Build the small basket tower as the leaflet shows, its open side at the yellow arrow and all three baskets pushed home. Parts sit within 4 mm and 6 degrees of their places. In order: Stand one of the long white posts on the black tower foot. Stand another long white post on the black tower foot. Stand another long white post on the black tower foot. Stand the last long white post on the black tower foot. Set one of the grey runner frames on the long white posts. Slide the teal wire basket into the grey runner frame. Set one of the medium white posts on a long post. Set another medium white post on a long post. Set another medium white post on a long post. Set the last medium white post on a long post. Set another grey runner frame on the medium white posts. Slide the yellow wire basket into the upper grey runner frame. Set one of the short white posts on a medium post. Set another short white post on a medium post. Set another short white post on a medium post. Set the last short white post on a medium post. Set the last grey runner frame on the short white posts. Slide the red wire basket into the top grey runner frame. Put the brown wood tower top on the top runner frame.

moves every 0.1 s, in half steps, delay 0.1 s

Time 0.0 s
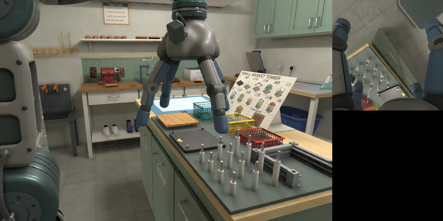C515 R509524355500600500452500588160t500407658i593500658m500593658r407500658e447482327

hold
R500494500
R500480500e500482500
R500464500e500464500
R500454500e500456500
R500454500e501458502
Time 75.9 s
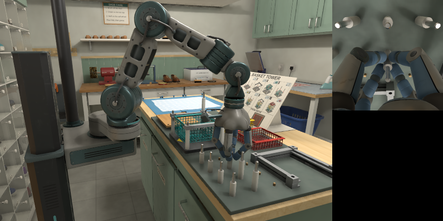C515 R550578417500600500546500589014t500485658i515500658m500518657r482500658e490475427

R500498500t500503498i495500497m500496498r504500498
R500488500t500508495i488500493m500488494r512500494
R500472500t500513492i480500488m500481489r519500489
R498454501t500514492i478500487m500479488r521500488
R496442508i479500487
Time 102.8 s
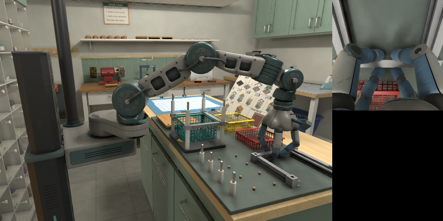C515 R596584433499600504410498544024t500478656i522500657m500521657r479500657e526502434

R500480500
R500464500
R500450500498500501500
R496434501498502501500
R487418503497508500500
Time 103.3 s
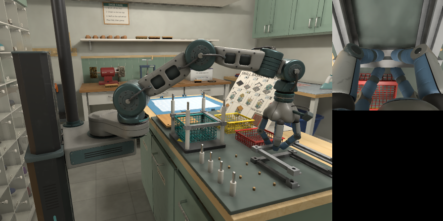C515 R596576433499600503410497544024t500478656i522500657m500521657r479500657e526500435

R473408504497516500500
R457406507496524501500
R446414510497530500500
R439424514498534501500
R436434513498536501500
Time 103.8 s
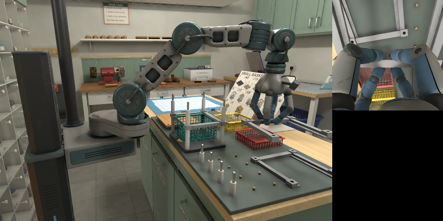C515 R586552435500600501421499561024t500478656i522500657m500521657r479500657e515488436

R439446514498538501500
R443454518500538500500
R445458521500538500500
R448464525500538503500
R450468528500538503500
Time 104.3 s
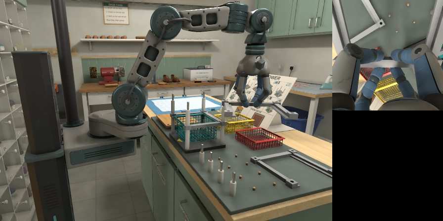C515 R570539440501600500446500584024t500478656i522500657m500521657r479500657e499477438

R453472531500538500500
R458474534500536500500
R462476539501536502500e468490505
R466480541500536503500e474492506
R467482542498538501500e475492510
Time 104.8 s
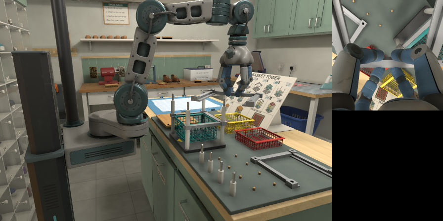C515 R559532449501600501479500598024t500478656i522500657m500521657r479500657e487472440

R471484550500538500500
R475488554501536502500
R479490556501536502500
R482494556500536503500
R484496560500536503500
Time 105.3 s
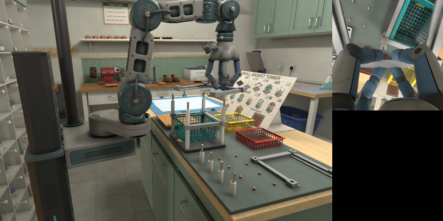C515 R552529462501600500513500599024t500478656i522500657m500521657r479500657e482470443

R486502558500536500500
R486504553500532500500
R488510546500526500500
R493516539500522503500
R496520527500516503500t500521488r535501477
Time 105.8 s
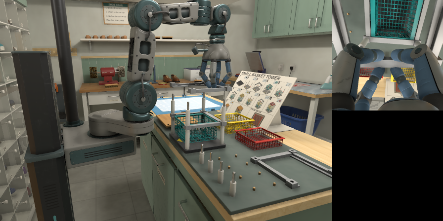C515 R548531477501600500541500591024t500478656i522500657m500521657r479500657e482470448

R497524513500508500500
R498520504
hold
hold
hold
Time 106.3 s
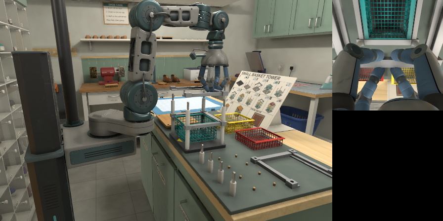C515 R548535479500600500546500589024t500478656i522500657m500521657r479500657e482470449

R500504500502500499500
R502512499503498497500
R500512497
R499510498
R500508500
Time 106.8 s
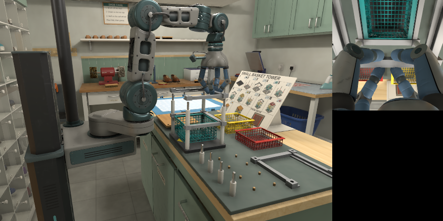C515 R548537479502600501546498589024t500478656i522500657m500521657r479500657e481470448

R500508500
R500508500
R498508501
R500506500i463501475r535501477
R500502500
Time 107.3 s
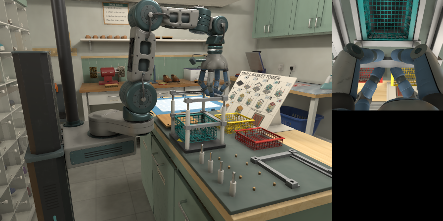C515 R548539479502600501546498589024t500478656i522500657m500521657r479500657e481470448

hold
hold
R500508500
R500516500
R500520500
R500520500
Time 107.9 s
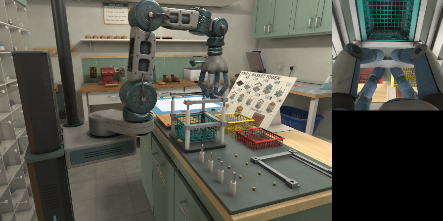C515 R548541479502600501546498589024t500478656i522500657m500521657r479500657e482470448

R499520498
R500516500
hold
hold
Rt500521489i463501475m500464476r535501478
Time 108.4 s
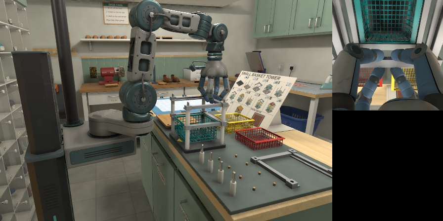C515 R548546479502600501546498589024t500478656i522500657m500521657r479500657e482470449

hold
Rt500516492i471501483m500472483r527501485
Rt500505498i490500496m500490496r510500496
Rt500499500i501500500m500501500r499500500
Rt500497500i503500500m500503500r497500500
R500500500t500496499i505500499m500505499r495500499
Rt500482500i518500499m500519499r480500499
R500496500t500469501i533500499m500535499r465500499
R500482500t500466501i534500500m500535500r465500500
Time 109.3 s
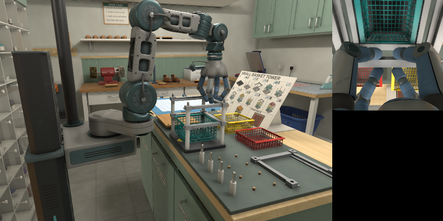C515 R548546479502600501546498589039t500470656i529500657m500528657r472500657e482470449

R500466500t500480500i522500500m500522500r478500500
R506450508
R517444517t500499500i502500500
R540470540
R558506558498500501500
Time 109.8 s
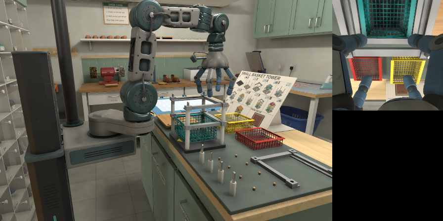C515 R550536481502600501546498589102t500439657i560500657m500560657r440500657e483470450

R566532568
R564544566
R562552563500502500500
R561558562
R558564558
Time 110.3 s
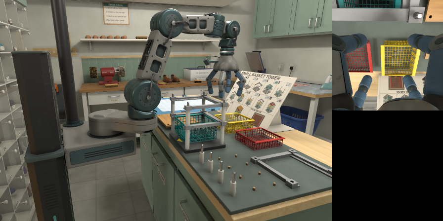C515 R566543497500600500546500589102t500439657i560500657m500560657r439500657e501475465

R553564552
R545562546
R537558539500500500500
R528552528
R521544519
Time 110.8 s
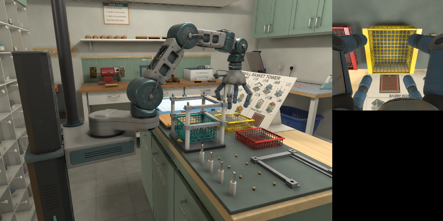C515 R579559510499600500546501589102t500439657i560500657m500560657r439500657e516484477

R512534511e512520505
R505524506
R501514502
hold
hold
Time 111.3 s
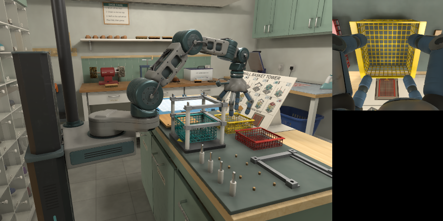C515 R582568513499600500546500589102t500439657i560500657m500560657r439500657e520489480

hold
hold
R487498513
R475498526
R468498537
